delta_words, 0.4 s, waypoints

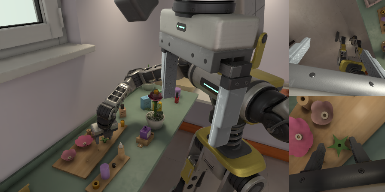R -191 620 735, -18 94 29, 84 0 54, 53. L 62 138 227, 0 100 0, -36 0 93, 110. Base. Camera 655, 0 46 89, 100 -1 0

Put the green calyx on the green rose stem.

R right 0 tipaway 0 close 6 B500500500
